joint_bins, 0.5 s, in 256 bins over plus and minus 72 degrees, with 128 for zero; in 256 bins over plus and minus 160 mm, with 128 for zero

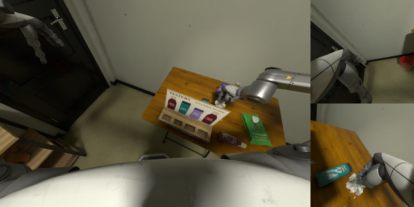R joints 26 98 -50 120 -130 39 -125, 469 -445 102, 0 -6 -100, 100 0 0, 0, tips 17 41 135, 25 54 136, 6 52 136, -11 51 132. L joints 40 73 -6 127 71 -99 48, 565 385 400, 0 0 -100, -100 0 0, 104, tips 9 10 133, 25 -112 135, 6 -113 135, -11 -113 131. Torso joints 692. Base. Camera 124 -5 637, 55 -4 -84, -7 -100 0

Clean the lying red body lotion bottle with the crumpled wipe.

112 154 119 144 121 85 123 0 128 128 128 128 128 128 128 128 128 128 128 128 128 128 128 128 128 128 128 255 128 128 128 128 128 128 128 128 128 128 128 128 128 128 128 128
